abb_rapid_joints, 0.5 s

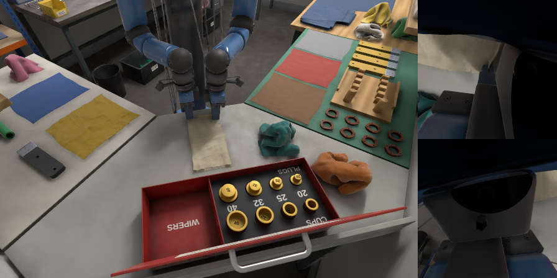R joints -19 -13 116 -1 -98 -60, 355 -125 21, 9 2 -100, 98 -20 8, 2. L joints -39 3 99 -1 -96 -62, 385 -30 14, 8 -5 -100, -98 19 -9, 2. Torso joints 687. Base. Camera 969 -246 625, -61 19 -77, 33 95 -2
T_ROB_R: MoveAbsJ [-18.7,-13.4,116.2,-0.7,-97.6,-60.2], vmax, fine, tool0;
T_ROB_R: g_MoveTo 1.8;
T_ROB_L: MoveAbsJ [-39.2,2.6,98.8,-0.8,-96.2,-62.1], vmax, fine, tool0;
T_ROB_L: g_MoveTo 1.9;
Set_torso [686.9];
Set_base [0.0,0.0,0.0];

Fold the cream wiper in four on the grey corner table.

T_ROB_R: MoveAbsJ [-18.2,-12.9,116.0,-0.5,-98.3,-60.7], vmax, fine, tool0;
T_ROB_R: g_MoveTo 0.0;
T_ROB_L: MoveAbsJ [-38.8,3.3,98.6,-0.9,-96.7,-62.4], vmax, fine, tool0;
T_ROB_L: g_MoveTo 1.2;
